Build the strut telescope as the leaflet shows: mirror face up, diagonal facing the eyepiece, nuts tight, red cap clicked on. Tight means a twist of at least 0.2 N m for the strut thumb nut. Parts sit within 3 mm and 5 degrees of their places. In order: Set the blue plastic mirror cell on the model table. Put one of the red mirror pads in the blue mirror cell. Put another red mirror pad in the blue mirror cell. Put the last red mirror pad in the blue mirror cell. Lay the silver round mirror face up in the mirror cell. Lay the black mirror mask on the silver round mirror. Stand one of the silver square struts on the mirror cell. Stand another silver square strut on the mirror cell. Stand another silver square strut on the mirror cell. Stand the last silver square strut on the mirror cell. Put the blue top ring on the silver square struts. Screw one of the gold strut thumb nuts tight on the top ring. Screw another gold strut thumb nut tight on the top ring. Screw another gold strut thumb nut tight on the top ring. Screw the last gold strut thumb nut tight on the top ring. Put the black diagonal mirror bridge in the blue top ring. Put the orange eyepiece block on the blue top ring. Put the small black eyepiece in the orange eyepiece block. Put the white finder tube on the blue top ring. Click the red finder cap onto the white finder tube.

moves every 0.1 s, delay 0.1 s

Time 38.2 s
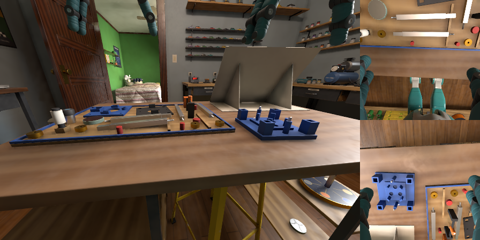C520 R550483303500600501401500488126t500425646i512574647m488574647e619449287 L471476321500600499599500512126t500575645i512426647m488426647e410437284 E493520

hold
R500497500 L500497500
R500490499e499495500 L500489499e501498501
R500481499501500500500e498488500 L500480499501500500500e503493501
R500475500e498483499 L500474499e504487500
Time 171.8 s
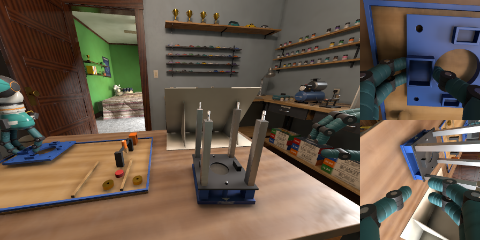C517 R579531309425559529445419521022t500480646i512519646m488519646e627493218 L354561351500600500598500519029t500523645i512477646m488477646e378484283 E519517

L531479492500495500500
L541478490500494499500
L546477488500493499500
L548476488500492499500
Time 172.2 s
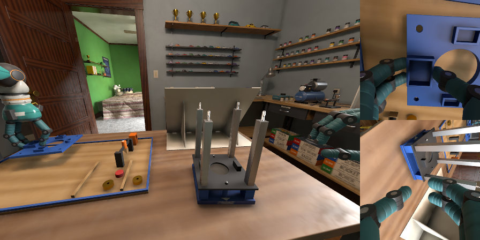C517 R579531309425559529445419521022t500480646i512519646m488519646e627493218 L368553347500600500597500526029t500523645i512477646m488477646e373476277 E519517

L547476488499491499500
L547476489499490499500
L548476489500489499500
L548478488500489499500
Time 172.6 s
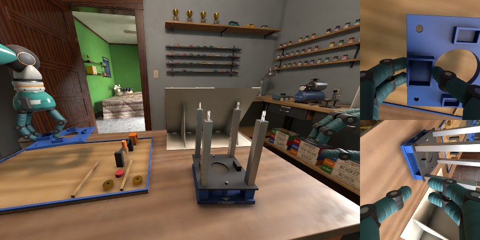C517 R579531310425559529445419521022t500480646i512519646m488519646e627493218 L389543343500600500592501539029t500523645i512477646m488477646e371466273 E519517

L549478488500488499500e504491504
L548478489500488500500
L548477489499488500500
L548479488499488499500
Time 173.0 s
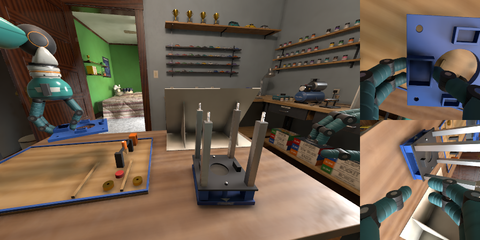C517 R579531309425559529445419521022t500480646i512519646m488519646e626493218 L410534337499600500584501555029t500523645i512477646m488477646e372463274 E519517

L548478489500488499500
L548478488500488499500
L548478488500488499500
L547478489500487500500
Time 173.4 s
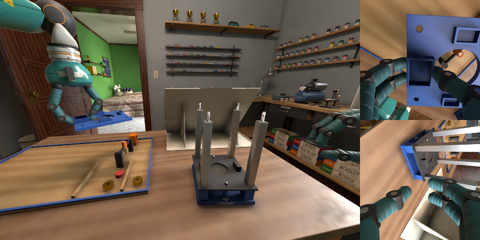C517 R579531309425559529445419521022t500480646i512519646m488519646e626494218 L431524333500600500572500569029t500523645i512477646m488477646e376465280 E519517

L548478489499487500500
L548478488499488499500
L549478488500488499500
L549478488500488500500e533498526
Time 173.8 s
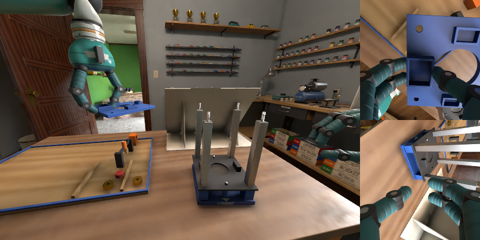C517 R579531309425559529445419521022t500480646i512519646m488519646e626493218 L452514328500600499558501581029t500523645i512477646m488477646e386468291 E519517

L548478488500488500500e535488523
L548478488500488500500e536481520
L547476489500488499500e538478517
L548479488500487499500e540479515
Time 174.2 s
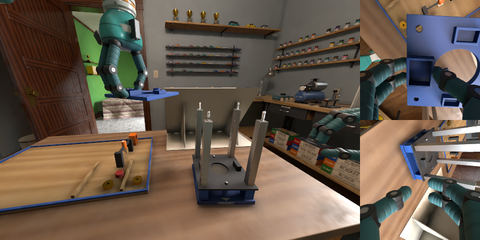C517 R579531310425559529445419521022t500480646i512519646m488519646e626493218 L473504323499600499543501590029t500523645i512477646m488477646e401463301 E519517

L548478488500487499500e541478512
L548481488500488500500e544482510
L549489488500488500500
L551497488501488499500
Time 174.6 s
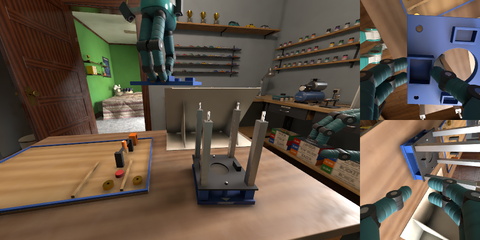C517 R579531310425559529445419521022t500480646i512519646m488519646e626493218 L494496318499600499525501597029t500523645i512477646m488477646e420455307 E519517

L550509488500489499500
L549516488500490499500
L545521489500491500500
L541520490501492500500
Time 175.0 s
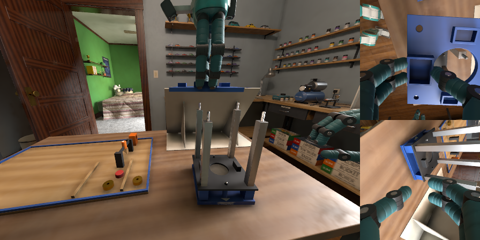C517 R579531309425559529445419521022t500480646i512519646m488519646e626493218 L515501313500600499509501600029t500523645i512477646m488477646e440455310 E519517

L533516491501493499500
L523511493501495499500
L512506497
L504502500
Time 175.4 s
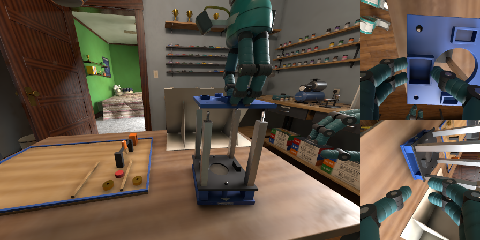C517 R579531309425559529445419521022t500480646i512519646m488519646e626493218 L528507310500600499500501600029t500523645i512477646m488477646e454458309 E519517

hold
hold
L499503499500499500500
L499507499
L499508500
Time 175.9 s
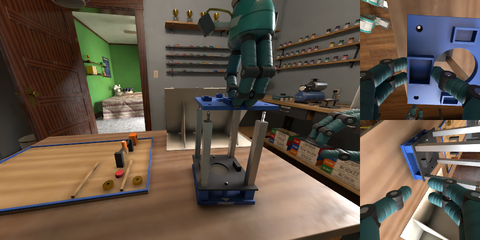C517 R579531309425559529445419521022t500480646i512519646m488519646e626493218 L528508310500600499499501600029t500523645i512477646m488477646e454459309 E519517

L500506500
L500506500
L500508500
L500509500
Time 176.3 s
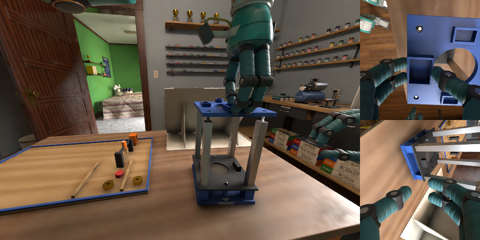C517 R579531309425559529445419521022t500480646i512519646m488519646e626493218 L528511310500600499499501600029t500523645i512477646m488477646e454461310 E519517

L500508500
L500504500
hold
hold
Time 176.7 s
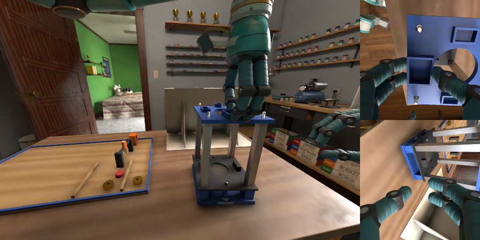C517 R579531309425559529445419521022t500480646i512519646m488519646e626493218 L528514310500600499499501600029t500523645i512477646m488477646e454462310 E519517

L500501500t500476490i500520493m500520493
Lt500492497i500507498m500507498
Lt500501500i500499500m500499500
Lt500502500i500498500m500498500
Lt500503500i500497500m500497500
Lt500503500i500496500m500496500
Lt500505500i500496500m500496500
Lt500503500
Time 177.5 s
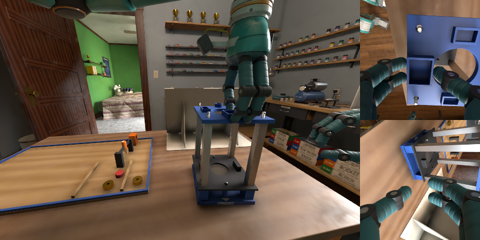C517 R579531309425559529445419521022t500480646i512519646m488519646e626493218 L528515310500600499499501600036t500527645i512474646m488474646e454462310 E519517

R498500501 L500498500
R490504504 L500492500
R481508507 L499485500t500497500i500504500m500504500
R478509509 L494484500i500503500m500503500
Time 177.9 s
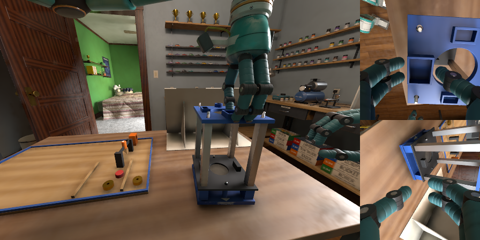C517 R577532310425559529445419521022t500480646i512519646m488519646e626494219 L528513310500600499499501600042t500530645i512471647m488471647e454462310 E519517

R477509510 L486486500t500486497i500511498m500511498
R477509509 L471489500500499500500t500497500i500503500m500503500
R476509509 L457492500500497500500t500488497i500510498m500510498
R476509510 L447496500500496500500t500505502i500497501m500497501
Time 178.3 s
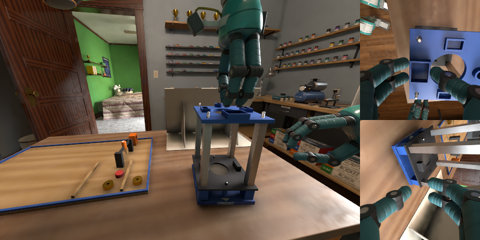C517 R568536314424559529445419521022t500480646i512519646m488519646e623497223 L522507310500600500498500600026t500521644i512478646m488478646e448458310 E519517

R477509509 L445500499499497501500m500496501
R479508509 L445506499499496501500
R481508508 L447513500499496500500
R488505505 L448517500500495500500
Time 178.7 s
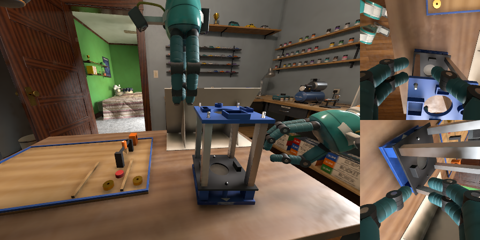C517 R558540318425559529445419521022t500480646i512519646m488519646e619500229 L498507309500600500493500600032t500525645i512476646m488476647e425459309 E519517

L448519499500495501500i500499500
L449519499499495501500
L449520500499495500500e450498473
L449520500500496500500
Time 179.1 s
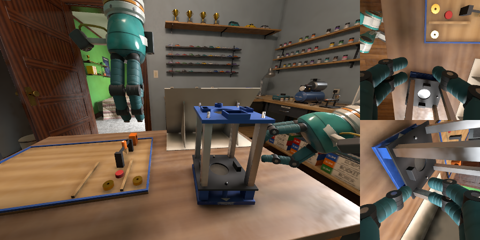C517 R555541319425559529445419521022t500480646i512519646m488519646e618501230 L476515308500600499485501599034t500526646i512475647m488475647e401461301 E519517

L448520499500496500500
L449519499500495500500
L449520500500495501500
L448521500500495501500
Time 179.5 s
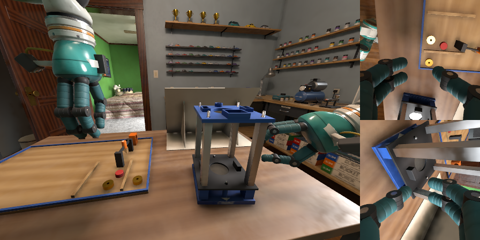C517 R555541319425559529445419521022t500480646i512519646m488519646e618500230 L453523308501600499478501598034t500526646i512475647m488475647e382458286 E519517

L448520499500495500500
L449519499500495500500
L449520500500495500500
L448520500500495500500
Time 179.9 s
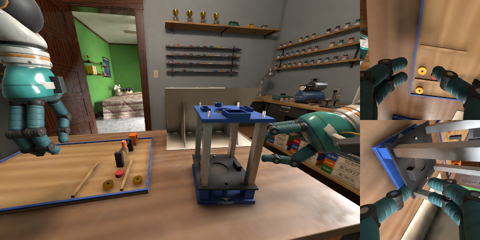C517 R555541319425559529445419521022t500480646i512519646m488519646e618500230 L431532307500600499471501596034t500526646i512475647m488475647e371452268 E519517

L447520499500495500500
L448520499500495500500
L449520500500495501500
L449519500500495501500
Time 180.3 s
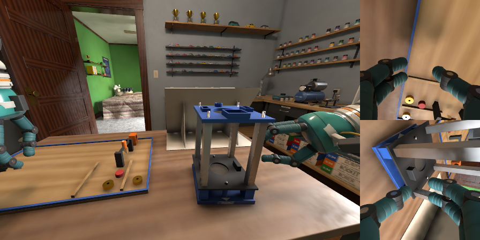C517 R555541319425559529445419521022t500480646i512519646m488519646e618500230 L405542307501600499463501593034t500526646i512475647m488475647e368445255 E519517

L448520499500495500500
L450518499500496500500
L453517499500496500500e498503497
L460513500500497501500
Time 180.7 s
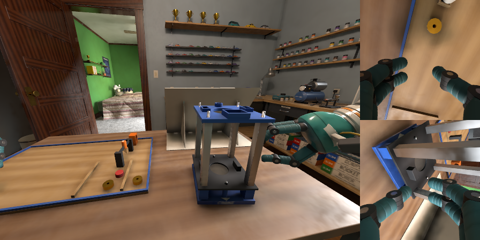C517 R555541319425559529445419521022t500480646i512519646m488519646e618500230 L386550306501600499457502590034t500526646i512475647m488475647e367443252 E519517

L470509501501498501500
L483505500
L495502499500499500500
hold
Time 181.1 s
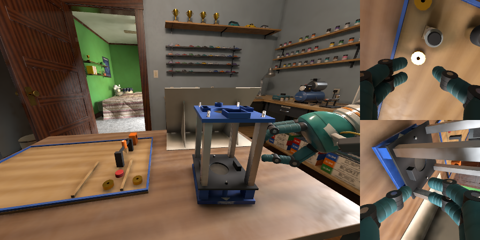C517 R555541319425559529445419521022t500480646i512519646m488519646e618500230 L373554306500600499454501589034t500526646i512475647m488475647e367444252 E519517

hold
L501510500500502500500
L501519499500503500500
L500521499
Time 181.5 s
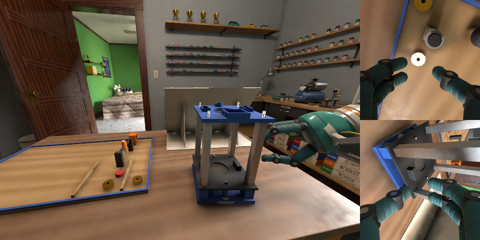C517 R555541319425559529445419521022t500480646i512519646m488519646e618500230 L373555306501600499455501589034t500526646i512475647m488475647e367445253 E519517

L500518500
L500517500
L500516500
L500510500
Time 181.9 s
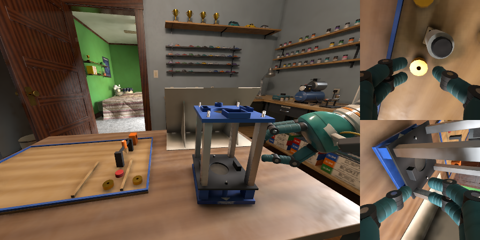C517 R555541319425559529445419521022t500480646i512519646m488519646e618500230 L373564306501600499456501590034t500526646i512475647m488475647e367449257 E519517

hold
Lt500496500i500504500m500504500
Lt500495500i500505500m500505500
hold
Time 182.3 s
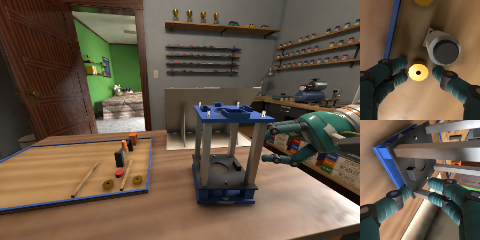C517 R555541319425559529445419521022t500480646i512519646m488519646e618500230 L373566306500600499456501590033t500526646i512475647m488475647e367450258 E519517

Lt500495500i500505500m500505500
Lt500495500i500505500m500505500
Lt500495500i500505500m500505500
Lt500495500i500505500m500505500
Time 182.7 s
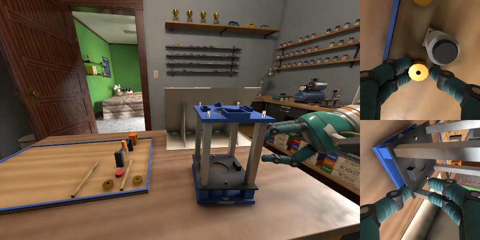C517 R555541319425559529445419521022t500480646i512519646m488519646e618500230 L373566306500600499456501590023t500520646i512481647m488481647e367450258 E519517

Lt500499500i500500499m500505500
Lt500492497i500505498m500505498
Lt500480491i500514494m500513494
Lt500470484i500523491m500521490
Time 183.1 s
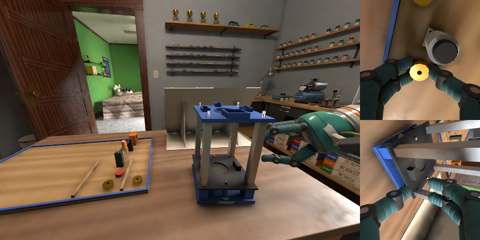C517 R555541319425559529445419521022t500480646i512519646m488519646e618500230 L373566306500600499456501590019t500519646i512483646m488484647e367450258 E519517

Lt500469483i500524490m500524489
Lm500524489
Lt500471484i500523489
hold
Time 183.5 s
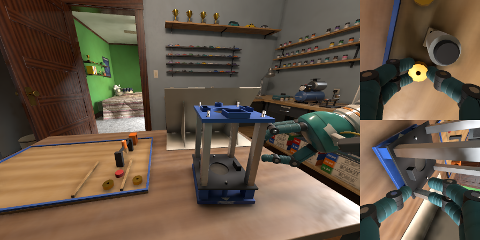C517 R555541319425559529445419521022t500480646i512519646m488519646e618500230 L373566306501600499456501590014t500516644i512485646m488485646e367450258 E519517

hold
R491501504 L501493500
R482503507 L503485501
R479503508 L510482503
R480503508 L520482504500498500500
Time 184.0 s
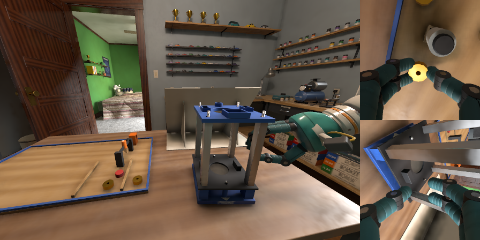C517 R550542321425559529445419521022t500480646i512519646m488519646e617501233 L374562306500600499456501590014t500516644i512485646m488485646e367449257 E519517

R480503508 L533479506500497500500
R480504507 L542477509500496500500
R485504506 L547476510500496500500
R490505504 L549476510500496500500
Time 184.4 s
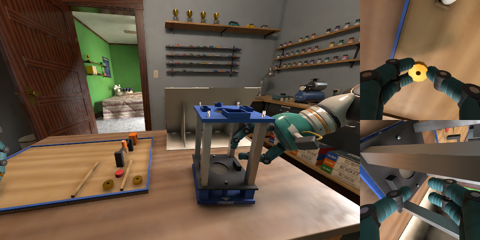C517 R541543325425559529445419521022t500480646i512519646m488519646e613502238 L389553309500600499452501588014t500516644i512485646m488485646e367447256 E519517

R495506502 L550477510499495500500
R498507500 L550478510499494500500
R500508500 L550479510500494500500
R500506500 L550480510500494500500
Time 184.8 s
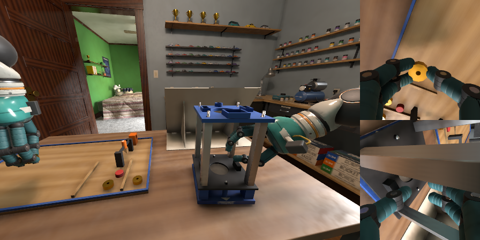C517 R539546325425559529445419521022t500480646i512519646m488519646e611503239 L411543314500600499445501584014t500516644i512485646m488485646e368450261 E519517

R500503500 L550480511500493499500
R500502500 L550480511500493499500e516512533
L550480510500493500500
L551480510500493500500
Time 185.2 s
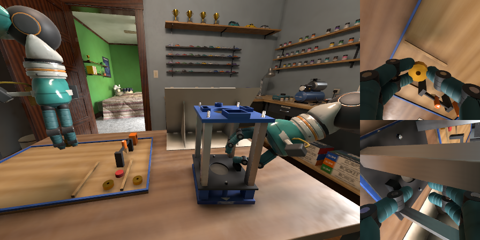C517 R539547325425559529445419521021t500481645i512519646m488519646e611504239 L432534319500600499437501578014t500516644i512485646m488485646e373456274 E519517

L551481510500493500500
Rt500497501 L551480511500493500500
L551480511500493500500
Rt500496501 L550480510500493500500
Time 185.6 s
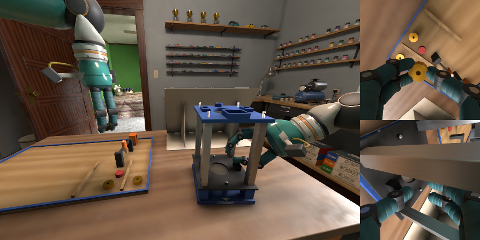C517 R539547325425559529445419521020t500482645i512519646m488519646e611504239 L454526323500600499429500571014t500516644i512485646m488485646e385461290 E519517

L550480510500494499500e541499527
Rt500495501 L550480510500494499500e544496524
L549480510500493500500
Rt500495501 L551480511500493500500
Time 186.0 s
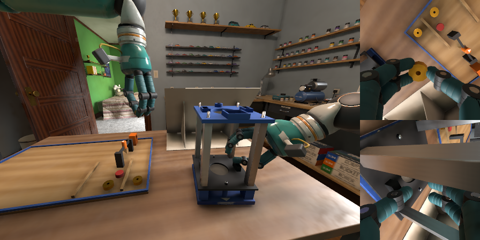C517 R539547325425559529445419521021t500481645i512519646m488519646e610504239 L476517328500600499423501563014t500516644i512485646m488485646e403462302 E519517

L551481511501493500500
L551481510501493500500
L549486510500494500500
Rt500495502 L548492510500494499500
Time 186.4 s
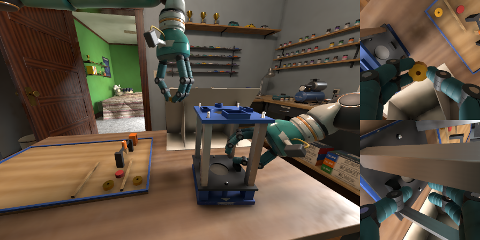C517 R539547325425559529445419521021t500481645i512519646m488519646e610504239 L498509333500600499416500555014t500516644i512485646m488485646e425460309 E519517

Rt500495502 L540500508501495499500
Rt500494502 L530503506501497500500
L516503504501498500500
hold
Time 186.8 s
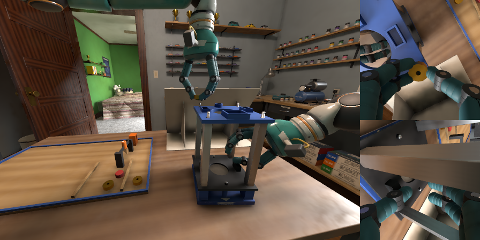C517 R539547325425559529445419521021t500481645i512519646m488519646e610504239 L513509336499600499413500549014t500516644i512485646m488485646e444459311 E519517

hold
Rt500494502 L499500500
Rt500494502 L500501500t500472485m500525488
L500504500
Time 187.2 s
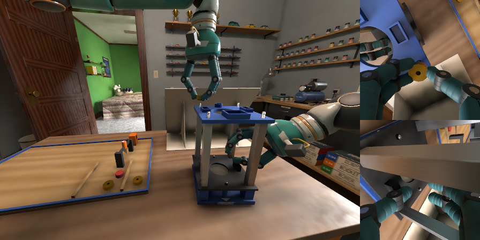C517 R539547325425559529445419521022t500480645i512519646m488519646e610504239 L514509337500600500413500549014t500516644i512485646m488485646e445459311 E519517

L499507499
Rt500494501 L499508500
L500506500
Rt500493501 L500504500
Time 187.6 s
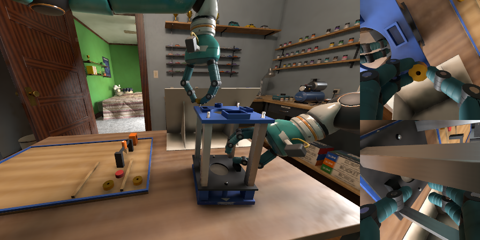C517 R539547325425559529445419521022t500480645i512519646m488519646e610504239 L514512336500600500413500549014t500516644i512485646m488485646e444461311 E519517

hold
Rt500493502
R501502500500501500500
hold
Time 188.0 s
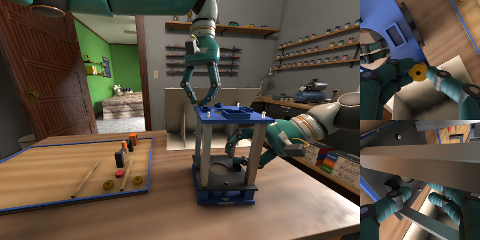C517 R539547325425559529445419521022t500480645i512519646m488519646e610504239 L514513336500600500413500549014t500516644i512485646m488485646e444461311 E519517

R501503500500500500500
hold
hold
L500502501
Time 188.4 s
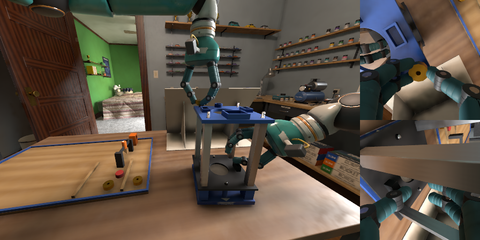C517 R539547325425558530445419521022t500480645i512519646m488519646e610505239 L514513336500600500413500549014t500516644i512485646m488485646e444461311 E519517

L500503501499504500500
L501503501499525500500
L501501501500547500500
L500501501501556500500
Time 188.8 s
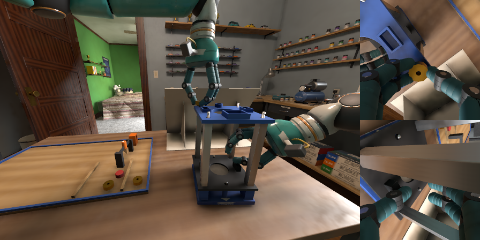C517 R539547325425558530445419521022t500480645i512519646m488519646e610505239 L514513337500600499428501569014t500516644i512485646m488485646e444462311 E519517

L501501501500559500500
L501501501500559500500
R501502500 L501501501500559500500
L501501500501559500500
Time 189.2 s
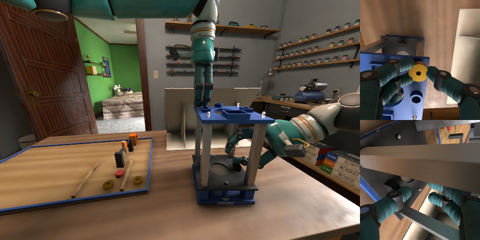C517 R539547325425558530445419521022t500480645i512519646m488519646e610505239 L514513337500600499506501600014t500516644i512485646m488485646e445463311 E519517

Rt500493502 L501501500501560500500
L501501500500559500500
L501501500500559500500
L501501500500559500500
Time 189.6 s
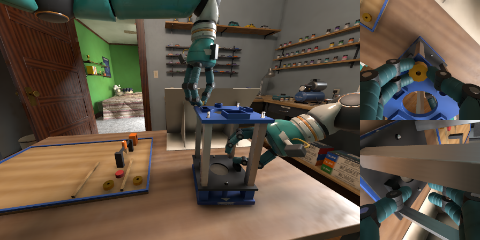C517 R539547325425558530445419521022t500480645i512519646m488519646e610505239 L514513337500600499581501558014t500516644i512485646m488485646e445463311 E519517

L501501499500559500500
L501501499500559500500
L501501500500559499500
L500501500500560499500
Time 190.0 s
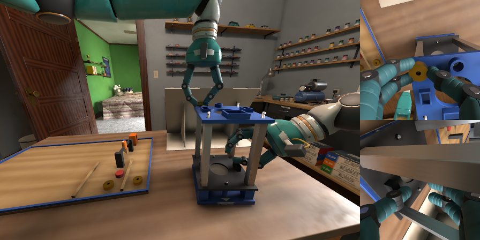C517 R539547325425558530445419521022t500480646i512519646m488519646e610505239 L515513336499600499597500475014t500516644i512485646m488485646e446464311 E519517

L500501500500560500500
L500501499500558500500
L500501499500559500500
L499501500500559500500
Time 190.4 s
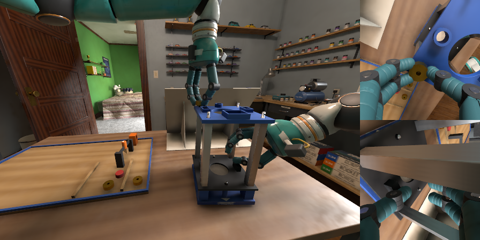C517 R539547325425558530445419521022t500480646i512519646m488519646e610505239 L515513336500600500541500409014t500516644i512485646m488485646e445464311 E519517

L499501500499559500500
L499501500499559500500
L499501500499558500500t500478490i500518493m500519492
L499501501500559500500t500492497i500506498m500507498
